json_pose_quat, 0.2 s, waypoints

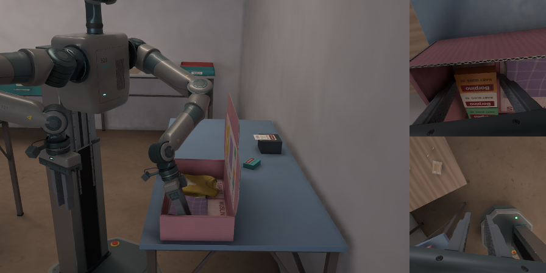R 297 -492 191, 0 1 -100, -98 17 0, 30. L 555 -202 36, 37 2 -93, -40 91 -14, 91. Base. Camera 1025 -1195 752, -36 87 -34, 92 39 3
{"right": {"position": [0.297, -0.492, 0.191], "rotation": [0.003, -0.643, 0.766, 0.002], "gripper": 0.030}, "left": {"position": [0.555, -0.202, 0.036], "rotation": [0.184, -0.215, 0.959, -0.030], "gripper": 0.091}, "base": [0.000, 0.000, 0.000]}

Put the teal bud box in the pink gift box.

{"right": {"position": [0.297, -0.491, 0.192], "rotation": [0.000, -0.644, 0.765, 0.005]}, "left": {"position": [0.543, -0.201, 0.066], "rotation": [0.183, -0.214, 0.959, -0.031], "gripper": 0.090}}
